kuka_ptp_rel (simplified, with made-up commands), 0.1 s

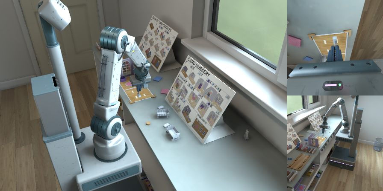R joints -31 13 11 127 30 28 108, 341 332 803, 0 37 -93, -100 2 0, 2. Torso joints 342. Base. Camera -103 -967 1710, 28 77 -57, 93 -37 -5

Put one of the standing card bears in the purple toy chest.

PTP_REL {A1 -3.08, A2 2.05, A3 -0.67, A4 -3.20, A5 -2.12, A6 0.18, A7 4.22}
GRIP(3.4)
